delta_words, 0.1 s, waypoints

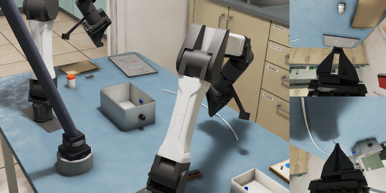R 222 625 1140, -39 85 35, -78 -11 -61, 1. L -188 547 1572, 40 86 31, -45 -12 89, 16. Camera 694, 1 45 90, 100 -1 0

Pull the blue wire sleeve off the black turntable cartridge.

R right 5 down 10 away 5 tipaway 1 ccw 5 tipright 4 close 1 L left 40 down 20 away 30 tipnear 4 ccw 12 close 2
